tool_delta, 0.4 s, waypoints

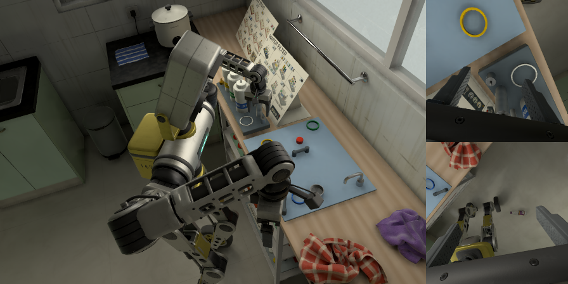R 54 679 368, 0 100 0, -26 0 -96, 110. L 87 1008 1087, 0 100 0, -89 0 45, 76. Base. Camera 1158, -9 74 67, 99 12 0

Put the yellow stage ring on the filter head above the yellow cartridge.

R500500500 L558434603501500475500 B500500500
